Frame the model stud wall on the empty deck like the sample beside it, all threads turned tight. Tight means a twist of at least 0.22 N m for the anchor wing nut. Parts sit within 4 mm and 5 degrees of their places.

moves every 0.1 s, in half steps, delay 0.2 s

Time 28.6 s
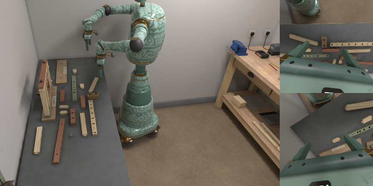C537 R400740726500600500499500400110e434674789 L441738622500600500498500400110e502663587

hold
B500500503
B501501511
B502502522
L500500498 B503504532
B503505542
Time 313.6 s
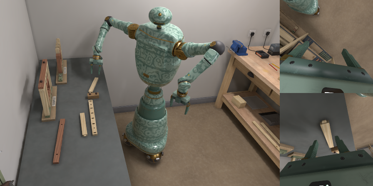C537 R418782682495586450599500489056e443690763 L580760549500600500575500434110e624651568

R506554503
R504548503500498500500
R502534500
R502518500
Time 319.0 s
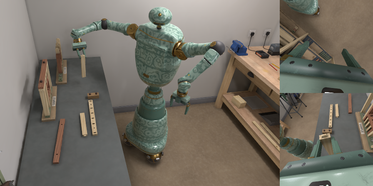C537 R397733664533559427409500459031e434693751 L580760550500600500575500434110e624651568

R466462475
R478476486
hold
R498498500
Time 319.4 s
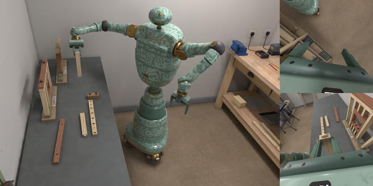C537 R389724658520550416403500476031e434697751 L580760550500600500575500434110e624651568

R502498500498500500500
hold
hold
hold
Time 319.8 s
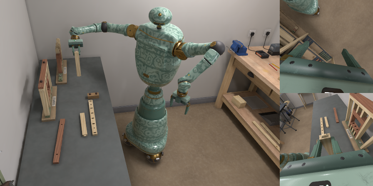C537 R389723657520550416403500477031e434699749 L580760550500600500575500434110e624651568

B503496500
B508485500
R496502501 B515473500
B521464500
B524460500
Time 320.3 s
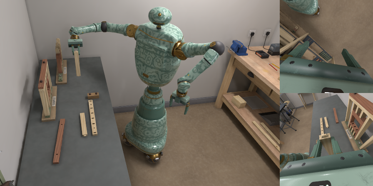C537 R387723658520550416403500477031e431699750 L578760550499600501575501434110e622651569

B524460501
B520465501
B515475500
B508487500
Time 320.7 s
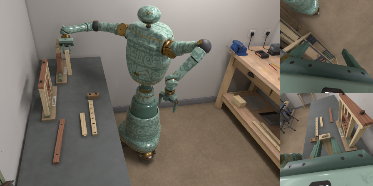C537 R366724662521550416403501476031e412699753 L558760554500600500575500434110e603651572

hold
hold
hold
hold
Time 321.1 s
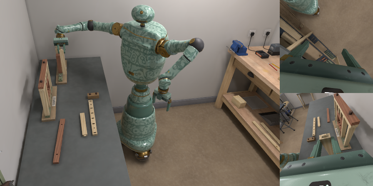C537 R358724663521550416403501476031e404699755 L550760555500600500575500434110e595651574

hold
hold
hold
hold
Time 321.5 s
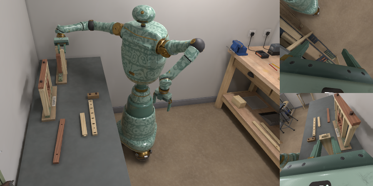C537 R359724663521550416403500476031e404699755 L551760555500600500575500434110e595651574

hold
R480504500
R460510497
R444526494
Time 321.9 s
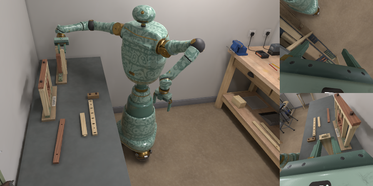C537 R359723663521550416403500476031e404699755 L551760555500600500575500434110e595651574

R442540494
R462546495
R484546499
R498534502
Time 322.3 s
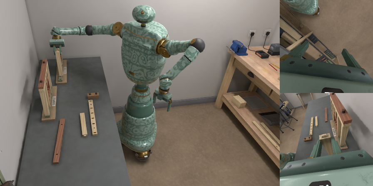C537 R348729662521549416403501476031e400708743 L551760555500600500575500434110e595651574

R500518502
R500508500
hold
R502500500
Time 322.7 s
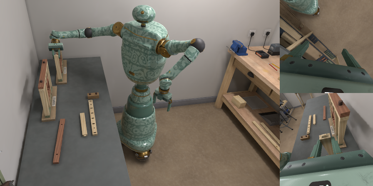C537 R346736662521550416403500476031e400711740 L551760555500600500575500434110e595651574

hold
hold
hold
R499500506
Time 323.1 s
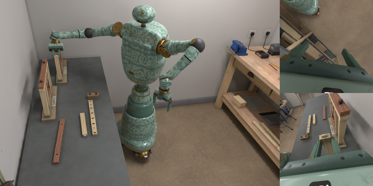C537 R346737662521550416403500476031e400711740 L551760555500600500575500434110e595651574

R497502514500502500500
R497502518
R498502520
R497504518e506508503
R497504514e504512499
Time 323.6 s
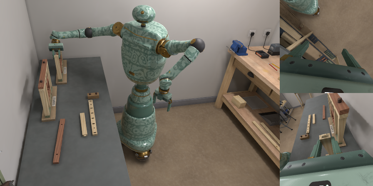C537 R346737664520550416403500477031e400711742 L551760555500600500575500434110e595651574

R499506508
R499506504
R502508502
R502512502
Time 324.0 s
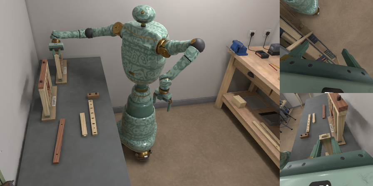C537 R345738667520550416403500477031e401713742 L551760555500600500575500434110e595651574

R500512500
R500512500
hold
hold
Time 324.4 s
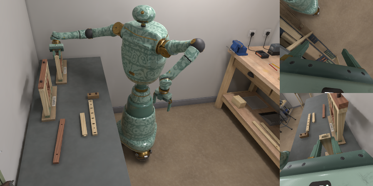C537 R345741667520550416403500477031e401714742 L551760555500600500575500434110e595651574

hold
R500502500500500500500
R500504500500500500513
hold
hold
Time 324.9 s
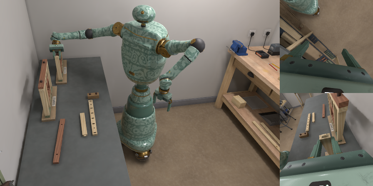C537 R345741667520549415403500477031e401714742 L551760555500600500575500434110e595651574

hold
R502494500
R502488500
R500476502
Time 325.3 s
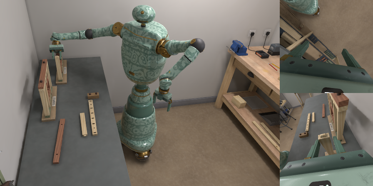C537 R345742667520550415403500477044e401714741 L551760555500600500575500434110e595651574

R500458500500502500500
R500436500504504501512
R502414500508508501500
R506406499510512502500
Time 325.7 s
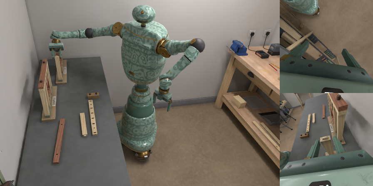C537 R345737667519550415403500478044e401712743 L551760555500600500575500434110e595651574

R519414497509514504500
R533442496510514502500
R548486494510512502500
R559532490512512502500
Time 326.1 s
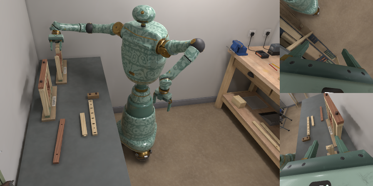C537 R347719667512556418401500486056e401702749 L551760555500600500575500434110e595651574

R567572488514516501500
R567596488516518499500
R560606493516518499500
R556608494512514500500
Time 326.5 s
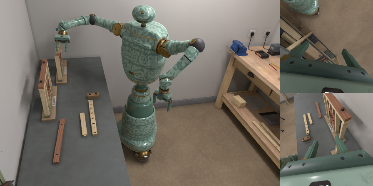C537 R359723665502563423400500497056e407683760 L551760555500600500575500434110e595651574

R552608495508510501500
R548610494
R544610494
R538610493
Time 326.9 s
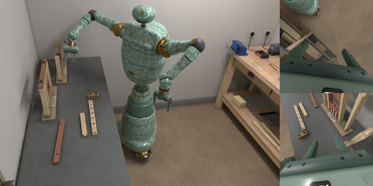C537 R371747663494571429400499508056e407679759 L551760555500600500575500434110e595651574

R536610494e512610502
R529598497e513590496
R521570498e509560494
R513542498
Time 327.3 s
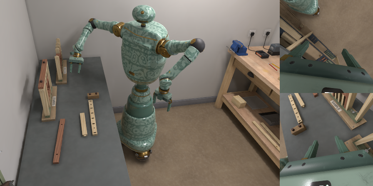C537 R380771661494570429400500508056e408699760 L551760555500600500575500434110e595651574

R506518501
hold
R500498502
hold
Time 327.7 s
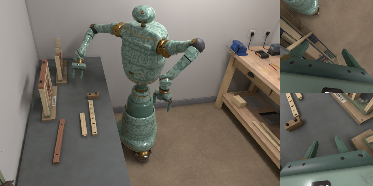C537 R383782660494570429400500508056e409708759 L551760555500600500575500434110e595651574

B501501501
B504504506
B509510513
B515516520
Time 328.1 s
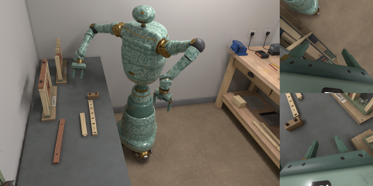C537 R383781660494571429400499508056e409708759 L551759555500600500575500434110e595651574

B520521525
B523525531
B526528535
B528530538
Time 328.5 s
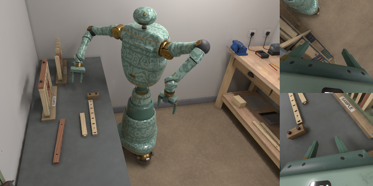C537 R386781640499571429400499501056e406708744 L560760547500600500579500439110e602651569

B529532540
B530533541
B529532540
B528530538
